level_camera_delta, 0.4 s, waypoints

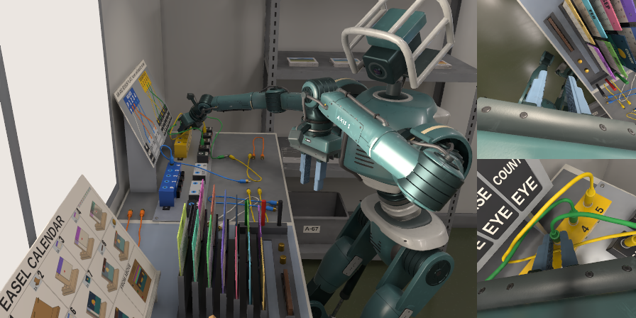R -228 717 1887, -53 71 47, 66 0 75, 14. L 175 486 960, 0 100 0, -61 0 79, 32. Base. Camera 807, 1 41 91, 100 -2 0

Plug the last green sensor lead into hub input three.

R501519499499499498493 L499500502500500500500 B500500500
